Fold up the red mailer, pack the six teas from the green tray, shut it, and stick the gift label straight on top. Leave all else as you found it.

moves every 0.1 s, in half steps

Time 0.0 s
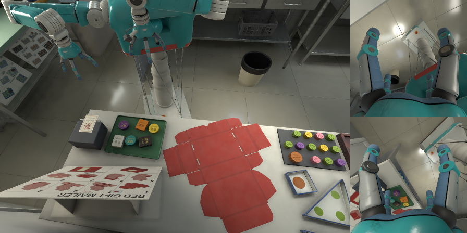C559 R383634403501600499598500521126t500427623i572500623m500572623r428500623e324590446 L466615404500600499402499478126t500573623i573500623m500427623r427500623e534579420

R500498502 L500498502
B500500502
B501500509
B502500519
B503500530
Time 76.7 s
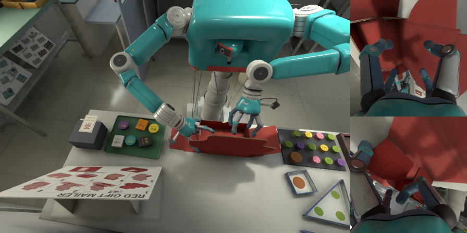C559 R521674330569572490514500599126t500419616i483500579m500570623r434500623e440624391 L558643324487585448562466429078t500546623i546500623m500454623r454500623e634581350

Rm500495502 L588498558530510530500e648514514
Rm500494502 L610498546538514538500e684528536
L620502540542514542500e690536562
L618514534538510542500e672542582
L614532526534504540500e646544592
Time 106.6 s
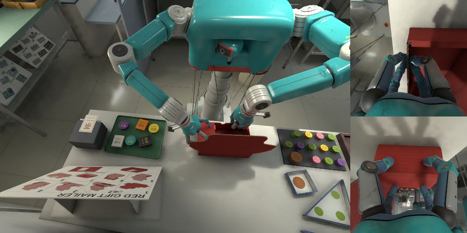C559 R522665326557582491563463568077t500456623i544500623m500546623r455500624e444608384 L562670340491600503566508425000t500506622i507500623m500492622r493500622e632587349

R506502502502500514500t500512500m500488500
R506504502502500522500t500512500i488500500m500488500r512500500 Li462501461m499537463r538501457
R506506502500502528500t500499500i499500500m500488500r506500500
R508508500500502532500i501500500m500489500r506500500
R508510500502500534500m500494500r505500500
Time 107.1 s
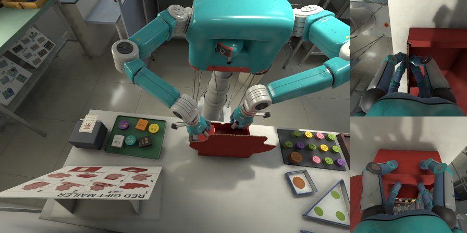C559 R523667326536593493571478567059t500463623i536500623m500534624r468500624e450602378 L562670340491600503566508425000t500506622i507500623m500492622r493500622e632587349

R504510500502502534500m500493500
R500510500500502532500t500508499i489500498m500490497r509500497
R498510498500502530500t500509498i488500497m500489496r509500496
R498512498502502528500t500510498i487500497m500488496r510500496 Lt499475480i462501461m499537463r538501457
R498514498502502524500t500507499i490500498m500490497
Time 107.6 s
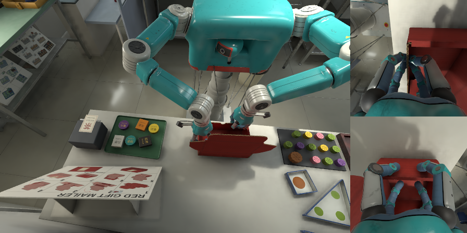C559 R523670326510599494575496566043t500470622i529500622m500526621r477500621e462597372 L562670340491600503566508425000t500506622i507500623m500492622r493500622e632587349

R498514500500500518500r506500499
R498514502500500514500i494500499
R500514502500500510500i494500498m500496499r504500499
R500514500500500506500t500503499i494500498m500496499r505500499
R500512500t500503499i493500498m500496499r505500498 Lt499475480i462501461m499537463r538501456
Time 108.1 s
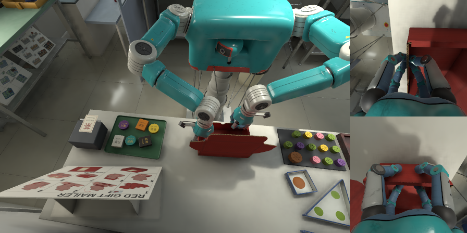C559 R522673326500600494575504566033t500474622i525500621m500520620r481500620e467597369 L562670340491600503566508425000t500506622i507500623m500492622r493500622e632587349

R500510502t500506498i490500497m500493498r508500497 Lt499475480i462501461m499537463r538501456
R500510502i491500498m500494499r508500498 Lt499475480i462501461m499537463r538501456
Rt500503500i494500500m500498501r504500500 Lt499475480i462501461m499537463r538501456
Rt500501500i497500500m500500501r502500500 Lt499475480i462501461m499537463r538501456
Rt500500501i499500500m500502501r500500501 Lt499475480i462501461m499537463r538501456
Rt500499500i500499500m500503501r498499501 Lt499475480i462501461m499537463r538501456
Rt500502499i496499499m500500501r501499500 Lt499475480i462501461m499537463r538501456
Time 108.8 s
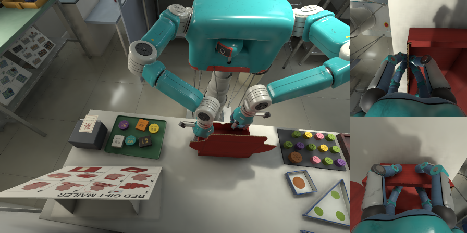C559 R523674326500600494575504566035t500473622i525500621m500522621r480500621e467598369 L562670340491600503566508425000t500506622i507500623m500492622r493500622e632587349

Rt500512495i482499493m500485493r516499492 Lt499475480i462501461m499537463r538501456
R498502502502500496500t500515494i478499491m500480490r521499489 Lt499475480i462501461m499537463r538501456
R496500502502500494500t500515494i478499490m500478489r522499488 Lt499475480i462501461m499537463r538501456
R498496502500500492500t500514494i478499490m500479489r522499488 Lt499475481i462501461m498537464r538501456
R498496502500500492500t500514494i477499489m500479489r522500488 Lt499475481i462501461m498537464r538501456
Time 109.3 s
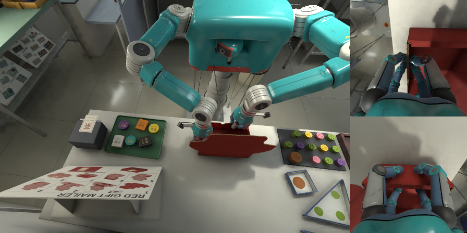C559 R522674326504600494575501566025t500477621i522500621m500516620r485500619e465598370 L562670340491600503566508425000t500506622i507500623m500492622r493500622e632587349

R496494502500500490500t500515493i476499488 Lt499475481i462501461m498537464r538501456
R496494502500500492500t500515493i476499487m500485491r518499489 Lt499475480i462501460m498537463
R498494500498500492500t500513493i477499487 Lt499475480i462501460m498537463r538501455
R500494500498500492500t500514493i475499485m500485492r518499489 Lt499475480i462501460m498537463r538501455
R500494500500500492500i474499484m500484491r519499488 Lt499475480i462501460m498537463r538501455
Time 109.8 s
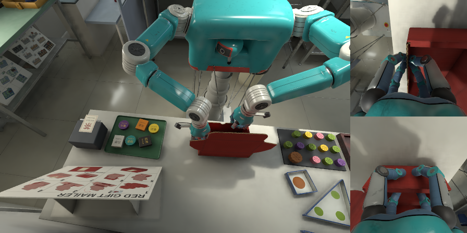C559 R521673326511599494575495566012t500484619i517500620m500509618r491500618e461599372 L562670340491600503566508425000t500506622i508500623m500492622r493500622e632587349

R500494500500500494500t500514493i473499483m500483490r520499487 Lt499475480i462501460m498537463r538501455
Rt500515492i472499481m501482488r522499485 Lt499475480i462501460m498537463r538501455
R500496500t500516491i471499479m501481486r522499483 Lt499475480i462501460m498537463r538501455
Rt500516490i470499478m501480485r523499482 Lt499475480i462501460m498537463r538501455
Rt500517489i469499477m501479484r524499481 Lt499475480i462501460m498537463r538501455
Ri468499475m501478483r525499479 Lt499475480i462501460m498537463r538501455
Rt500518488i467499474m501477482r526499478 Lt499475480i462501460m498537463r538501455
Rt500519487i466499473m501477481r527499477 Lt499475480i462501460m498537463r538501455
Rt500515491i472499481m501481487r522499484 Lt499475480i462501460m498537463r538501455
R500496500500502502500t500505497i490499495m500493496r508499495 Lt499475480i462501460m498537463r538501455
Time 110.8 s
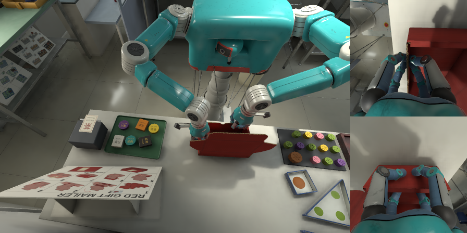C559 R521673326513599494575494566011t500485619i517500620m500509618r491500618e460600372 L562670340491600503566508425000t500506622i508500623m500492622r493500622e632587349

R500496500502502506500t500499500i501500500m500501500r499500500 Lt499475480i462501460m498537463r538501455
R500498500504500512500t500498500i502500500m500502500r498500500 Lt499475481i462501461m498537464r538501455
R498500500504500516500t500497500i504500500m500503500r497500500 Lt499475481i462501461m498537464r538501455
R498500500504500514500t500497500i504500500m500504500r496500500 Lt499475481i462501461m498537464r538501455
R498500500504502510500t500485502i514500502m500520503r479500503 Lt499475481i462501461m498537464r538501455
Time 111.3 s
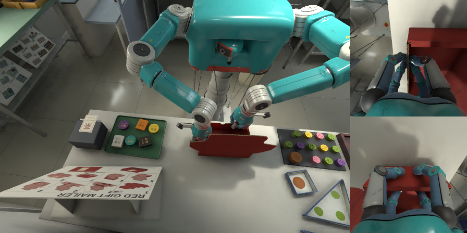C559 R521673326502600498575500566020t500480620i521500621m500513619r487500619e465598370 L562670340491600503566508425000t500506622i507500623m500492622r493500622e632587349

Rt500484503m500525503r474500503 Lt499475481i462501461m498537464r538501455
R500498502500500502500t500488503m500521503r478500503 Lt499475481i462501461m498537464r538501455
Ri506500501m500510502r490500502 Lt499475481i462501461m498537464r538501455
Rr498500501 Lt499475481i462501461m498537464r538501455
R500498502 Lt499475481i462501461m498537464r538501455
Lt499475481i462501461m498537464r538501455
Lt499475481i462501461m498537464r538501455
Lt499475481i462501461m498537464r538501455
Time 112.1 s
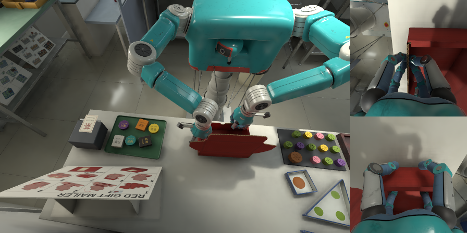C559 R521674326500600498575501566055t500466623i534500623m500535623r465500623e466598369 L562670340491600503566508425000t500506622i507500623m500492622r493500622e632587349

R500494502 Lt499475481i462501461m498537464r538501455
R500482500 Lt499475481i462501461m498537464r538501455
R500464498 Lt499475481i462501461m498537464r538501455
R496444498502500500500 Lt499475480i462501461m498537464r538501454
R492434498 Lt499475480i462501461m498537464r538501454
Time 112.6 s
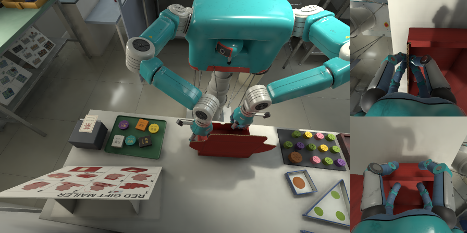C559 R520665326500600499576501566055t500466623i534500623m500535623r465500623e466595370 L562670340491600503566508425000t500506622i507500623m500492622r493500622e632587349

R482448498502500500500 Lt499475480i462501461m498537464r538501454
R472472500502500500500 Lt499475480i462501461m498537464r538501454
R476496500 Lt499475480i462501461m498537464r538501454
R484510502 Lt499475480i462501461m498537464r538501454
R494516502 Lt499475480i462501461m498537464r538501454
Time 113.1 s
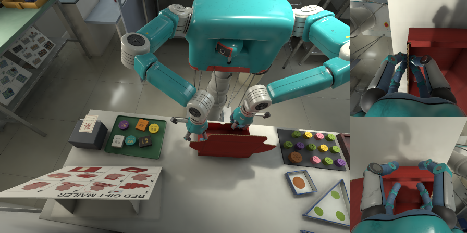C559 R515662326500600500576500566055t500466623i534500623m500535623r465500623e462592372 L562670340491600503566508425000t500506622i507500623m500492622r493500622e632587349

R498516500 Lt499475480i462501461m498537464r538501454
R500514500 Lt499475481i462501461m498537464r538501454
R500514502 Lt499475480i462501461m498537464r538501454
R498514502 Lt499475480i462501461m498537464r538501454
R498516502m500499501r500500501 Lt499475480i462501461m498537464r538501454
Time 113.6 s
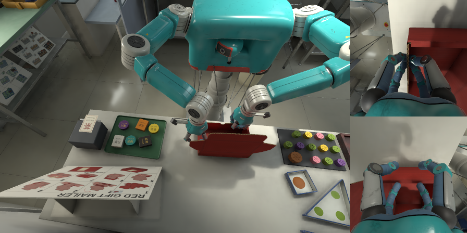C559 R515663326501600499575500566055t500466623i534500623m500535622r466500622e462593372 L562670340491600503566508425000t500506622i507500623m500492622r493500622e632587349

Lt499475480i462501461m498537464r538501454
Lt499475480i462501461m498537464r538501454
Lt499475480i462501461m498536464r538501454
Lt499475480i462501461m498536464r538501454
R498512502t500495500i505500500m500504501r495500501 Lt499480486i468501473m498530475r533501468
R496502502t500487500i513500500m500514501r485500501 Lt500493496i487501493m499512493r514501491
R494488502t500482500i518500500m500523501r475500501 L500506504t500501500i501500500m500499500r499500500
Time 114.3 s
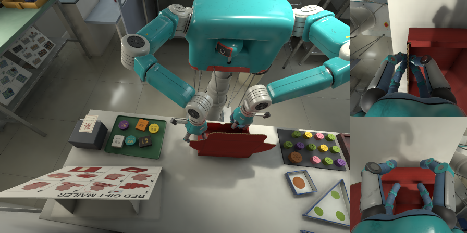C559 R515663326501600500575500566068t500459623i540500623m500540623r461500623e461593372 L562670340491600503566508425002t500507623i508500623m500492622r493500622e632587349

R478472502502502502500i515500500m500525500r473500500 L500504504t500502500i502500500m500498500r498500500
R454460504500506500500m500512499r486500499e472472520 L502502504t500503500i503500500m500497500r496500500
R420468504500510500500m500501499r499500499 L502492504t500504500i504500500m500496500r496500500
R392486504500514500500m500496500r505500500 L502480504t500514500i513500500m500487500r486500500
R374502500500516500500r505500500 L500462502t500523500i522500499m500477500r479500501
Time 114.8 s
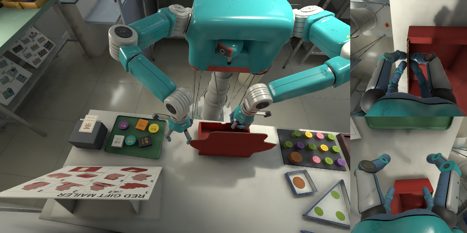C559 R495657326501600500581500559093t500448623i552500623m500554623r445500623e451589379 L562668340491600504566509425019t500516623i516500623m500484622r485500622e632586349

R370510498500514500500 L500448500t500518500i517500500m500483501r483500501
R374516494500514502500 L512440488500500508500t500509500i510500500m500490501
R380522492500514502500 L526438470502500518500
R400530494500510500500 L550438444502498532500r499500500
R422536498500506500500 L566442424504496544500
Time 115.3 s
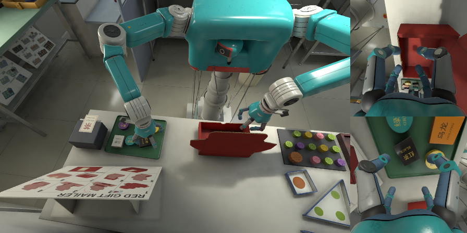C559 R463664324501600500587499549092t500448623i552500623m500553623r447500623e439593390 L569652331474596505564521426046t500530623i529500623m500470623r471500623e646582351

R452532500 L578446412504498552500
R474522502 L582448404504498556500
R488512502 L584450404504496556500
L576452412504496552500
L556464434502498540500
